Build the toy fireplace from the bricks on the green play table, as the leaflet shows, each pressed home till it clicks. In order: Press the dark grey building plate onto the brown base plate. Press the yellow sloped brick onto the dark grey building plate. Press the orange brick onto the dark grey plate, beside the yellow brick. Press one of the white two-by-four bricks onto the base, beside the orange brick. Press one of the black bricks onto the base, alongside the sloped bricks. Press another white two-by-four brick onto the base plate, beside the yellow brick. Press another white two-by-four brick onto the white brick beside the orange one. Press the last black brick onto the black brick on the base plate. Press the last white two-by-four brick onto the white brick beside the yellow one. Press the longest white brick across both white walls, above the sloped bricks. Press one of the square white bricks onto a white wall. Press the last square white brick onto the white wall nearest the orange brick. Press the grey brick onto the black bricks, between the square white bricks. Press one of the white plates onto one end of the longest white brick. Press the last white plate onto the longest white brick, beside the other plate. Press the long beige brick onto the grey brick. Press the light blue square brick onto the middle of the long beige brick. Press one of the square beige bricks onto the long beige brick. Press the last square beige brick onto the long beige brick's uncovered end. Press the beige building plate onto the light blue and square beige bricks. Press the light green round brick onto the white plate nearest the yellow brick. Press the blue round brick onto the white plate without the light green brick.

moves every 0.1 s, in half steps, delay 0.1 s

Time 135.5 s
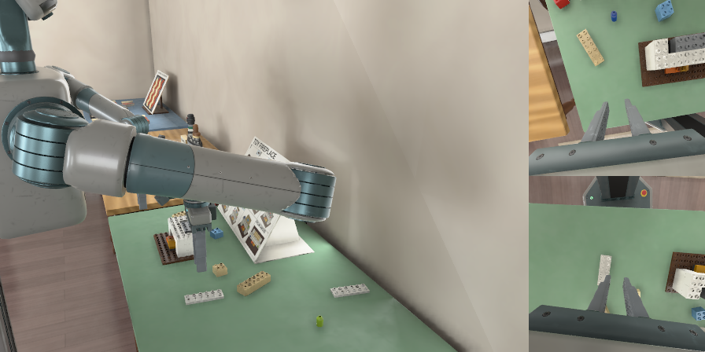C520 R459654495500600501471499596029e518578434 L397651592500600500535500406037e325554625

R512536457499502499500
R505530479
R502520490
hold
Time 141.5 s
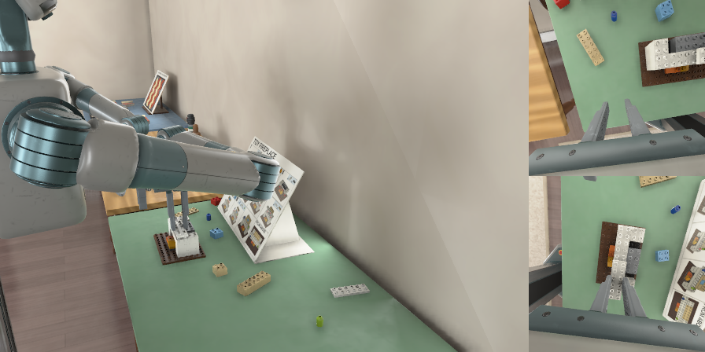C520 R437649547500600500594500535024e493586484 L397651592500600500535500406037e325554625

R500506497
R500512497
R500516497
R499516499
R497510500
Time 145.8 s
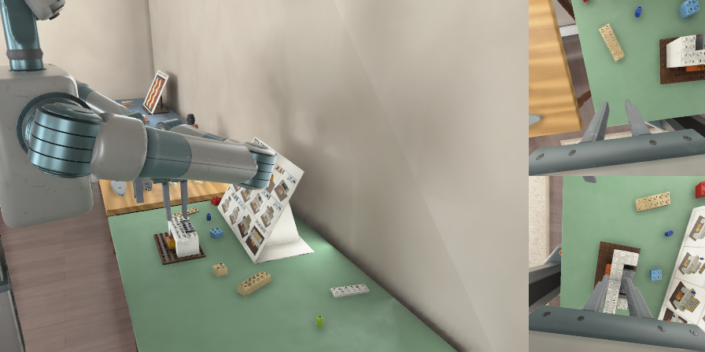C520 R430648568500600500592500540037e490585508 L388652612500600500540500409037e314554640

R499496493 B514533516
B508517509
hold
hold
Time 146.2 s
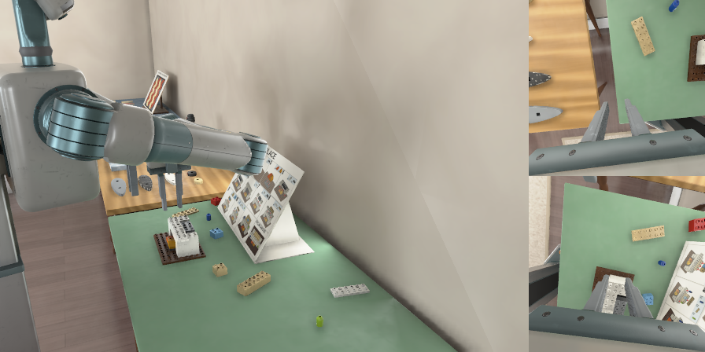C520 R425648580500600499590500543037e488585521 L382652622500600500543499410037e308554649

hold
L498502504
hold
hold
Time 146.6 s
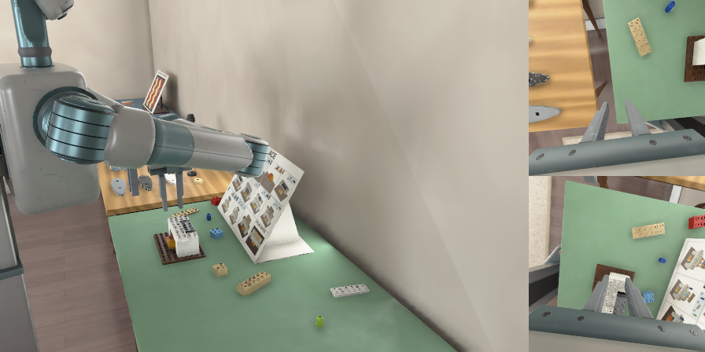C520 R425648579500600500590500543037e487585521 L383651622500600500543500410037e308554648

hold
hold
hold
hold
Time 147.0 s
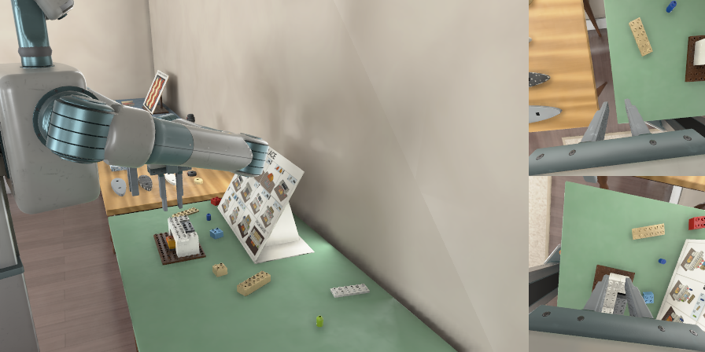C520 R426648579500600500590500543037e488585521 L383651621500600500543500410037e308554648

hold
R518492487500494500492 L519498507500506500506
R540484472500488500500 L543496518500514500500
R572476451500480500500 L576494534500526500500
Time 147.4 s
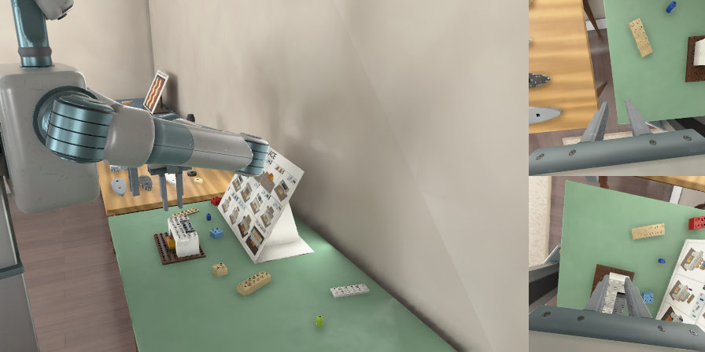C520 R428647578500600500589500545029e490584520 L385651623500600500541500409043e311554649

R597472437500472500500 L602492548500536500500
R611470426500466500500 L618492556500542500500e610484530
R619468423500464500500 L626490559501544499500e619482525
R619466420500464500500 L627490560501544499500
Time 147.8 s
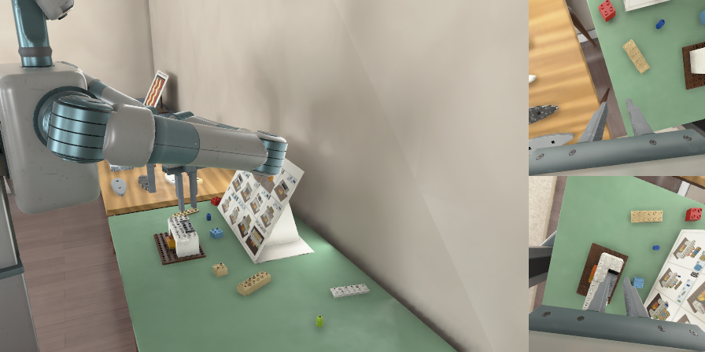C520 R444643567500600500581500559029e502579506 L402651631500600499521499402043e327552654

R619466420500464500500 L627490560501544499500
R619466420500464500500 L627490560501544499500
R620466421500464500500 L627490560501544499500e619492503
R622466420499464499500 L629490562501546499500e620496499
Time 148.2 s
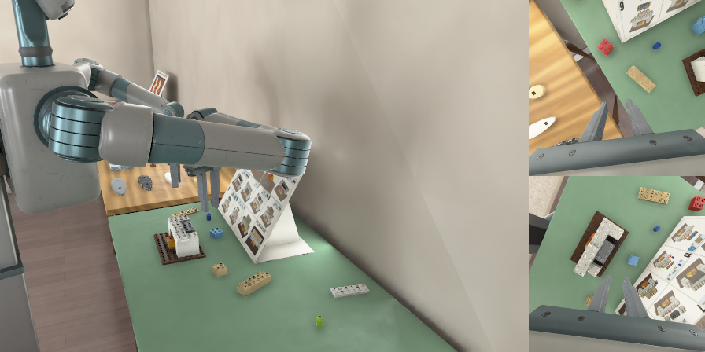C520 R463638555500600501567499574029e513573486 L422649641499600499497499400043e345550655

R622466420499464499500 L629490562501546499500e621498493
R619466420499464499500 L630492560501546499500e621502488
R619466420500464500500 L627492560501544499500e620510483
R619466420500464500500 L627492560503544497500e624512477
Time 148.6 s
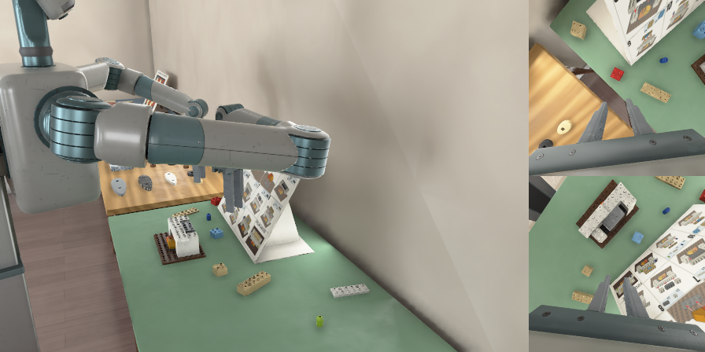C520 R482633543500600501551499586029e520567466 L443649651499600499472499404043e364550654

R622468420500464500500 L627492560503544497500
R622478420499464499500 L629492562503544497500
R620492418497464500500 L627498560501544499500
R617514421499464499500 L616516554501540499500
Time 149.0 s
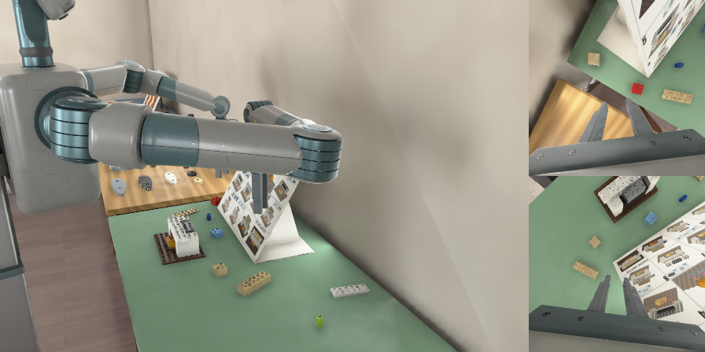C520 R501629530500600500533500594029e522562447 L464648661499600499449499414043e384553649

R617534424500464500500 L598538546501536499500
R613550425500464500500 L566556532503524497500
R611556426499466499500 L535562517503514497500e563554462
R610560425499466499500 L512554508e540536475
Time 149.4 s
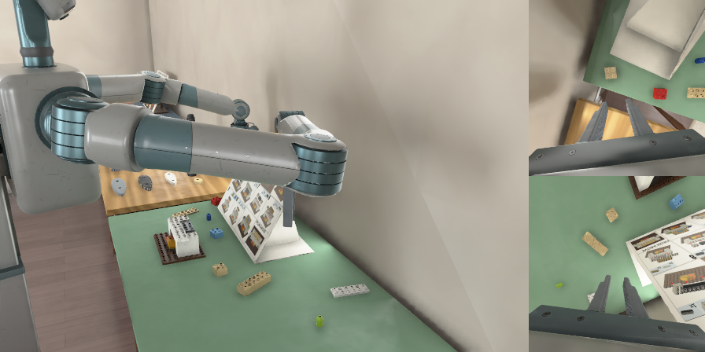C520 R520636519499600500514500599029e520564433 L477655667499600499436499423043e399562641

R609560426500466497500 L501540504e523528484
R611560426500466497500 L499524501
R611560426500466497500
R611560426501466499500
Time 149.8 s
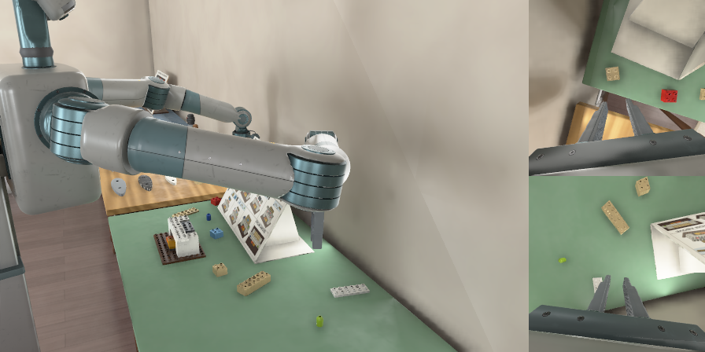C520 R538645507499600500495500600029e518567425 L477660667500600500436500423043e401565639

R607562430501468499500
R588560442500474497500
R560558459500482497500e498516504
R534548478500488497500
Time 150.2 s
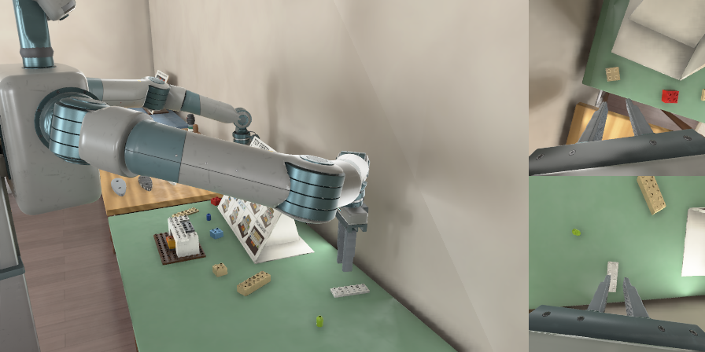C520 R553656497499600500480499598029e517570422 L477661667500600500436500423043e401565639

R515534489
R504520496
hold
hold
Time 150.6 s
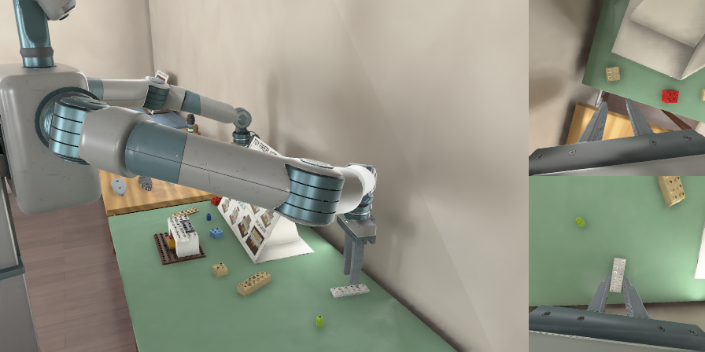C520 R555660496500600500478499597029e517571422 L477661667500600500436500423043e401565639

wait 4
R496498501 L496498498
R494496503 L494498500
hold
hold
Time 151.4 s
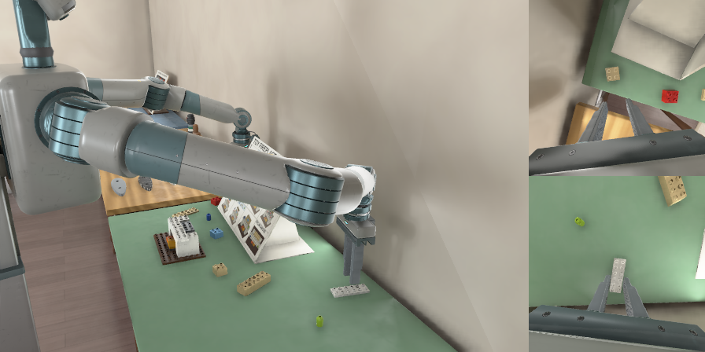C520 R555661496500600500478500597029e517571422 L477661667500600500436500423043e401565639

hold
hold
R499522501
R497542503
R496552501499500501500
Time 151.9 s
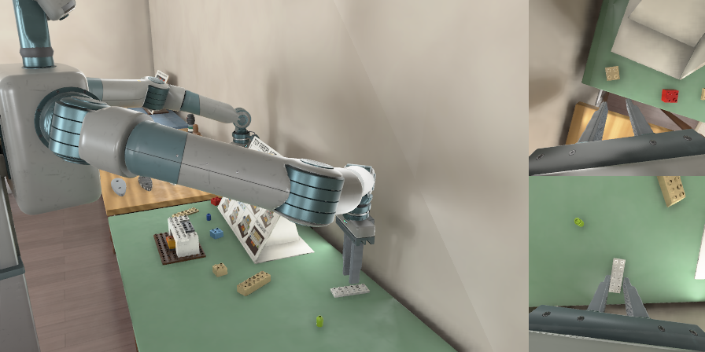C520 R554662497500600501478499597029e517572423 L477661667500600500436500423043e401565639

R499544501
R497528500
hold
hold
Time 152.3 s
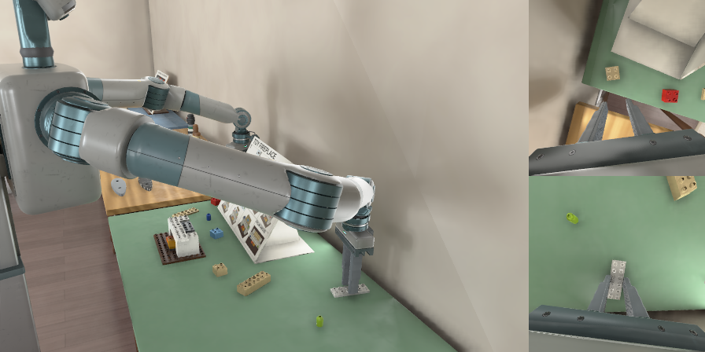C520 R554669497499600500478500597029e517575425 L477661667500600500436500423043e401565639

R497500500499500499471
hold
hold
hold
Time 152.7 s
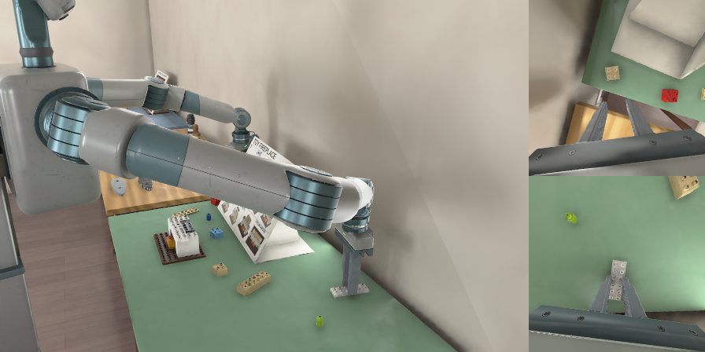C520 R554669497500600499478501597024e517575425 L477661667500600500436500423043e401565639

hold
hold
R499490499
R499478499
R499458499
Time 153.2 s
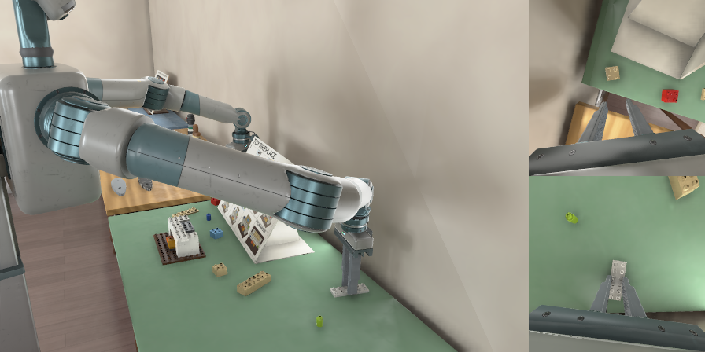C520 R554668497500600499478501597024e517574425 L477661667500600500436500423043e401565639

R496444501 L497496500
R482434510501506499500
R462432521500512500500
R433434536500522500500
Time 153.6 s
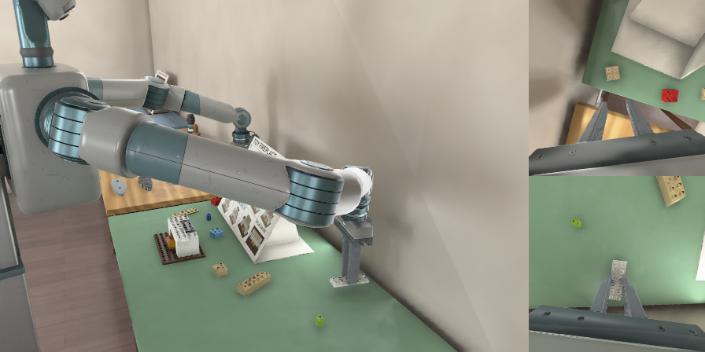C520 R552659498500600500480500598024e517571423 L477660668500600500436500423043e401565639

R407436552500528500500
R389440562501534501500
R382440566501538501500
R379442566500538503500
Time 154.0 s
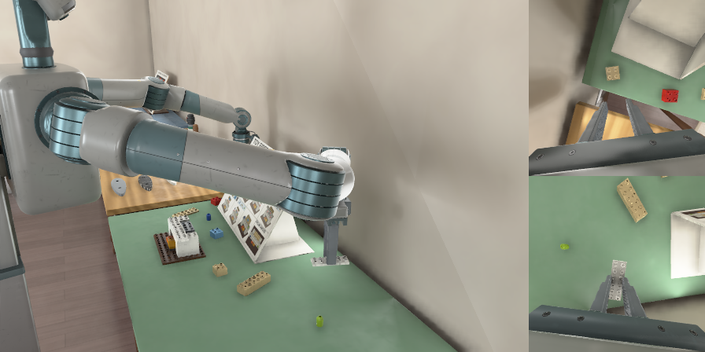C520 R537649507501600500497500600024e518568425 L477661668500600500436500423043e401565639

R376444566500538503500e513488556
R378444567500538503500
R378442567499540501500
R378444567500540500500
